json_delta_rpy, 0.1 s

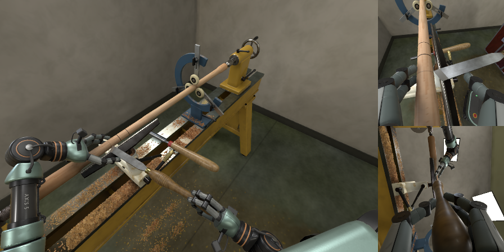R 329 -98 1116, 75 64 14, -9 -12 99, 12, tips 0 -16 144, 12 13 144, -12 15 146. L 585 140 1133, 29 -73 -62, -94 -35 -4, 90, tips 0 54 146, 12 -53 146, -12 -53 147. Base. Head -17 46. Camera 129 -23 1659, 66 -21 -72, -29 -96 0

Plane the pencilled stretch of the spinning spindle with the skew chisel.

{"right": {"position": {"x": -0.4, "y": -0.7, "z": 0.1}, "grip": 0.00}, "left": {"grip": 0.70}}
